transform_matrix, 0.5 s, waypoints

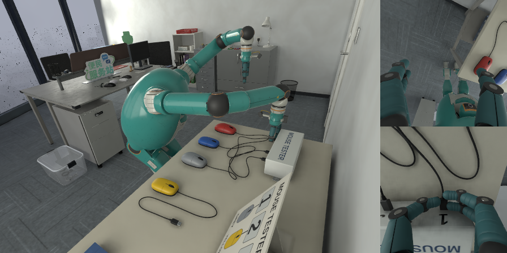R 629 -171 32, -3 -2 -100, 30 95 -3, 7, tips 0 -14 130, 12 7 131, -12 13 131. L 480 165 237, 0 0 -100, 0 -100 0, 126, tips 0 75 145, 12 -74 147, -12 -74 147. Base. Camera 506 -1055 589, -26 83 -48, 96 26 -8
right matrix: -0.953 0.302 -0.028 0.629 0.302 0.953 -0.023 -0.171 0.020 -0.031 -0.999 0.032; gripper: 0.007; thumb: 0.000 -0.014 0.130; index: 0.012 0.007 0.131; middle: -0.012 0.013 0.131
left matrix: 1.000 0.000 0.000 0.480 0.000 -1.000 0.000 0.165 0.000 0.000 -1.000 0.237; gripper: 0.126; thumb: 0.000 0.075 0.145; index: 0.012 -0.074 0.147; middle: -0.012 -0.074 0.147
base: 0.000 0.000 0.000

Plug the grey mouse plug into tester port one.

right matrix: -0.953 0.302 -0.030 0.628 0.303 0.953 -0.022 -0.171 0.022 -0.030 -0.999 0.032; gripper: 0.022; thumb: 0.000 -0.022 0.129; index: 0.012 0.020 0.130; middle: -0.012 0.020 0.130
left matrix: 1.000 0.000 0.000 0.479 0.000 -1.000 -0.001 0.165 0.000 0.001 -1.000 0.237
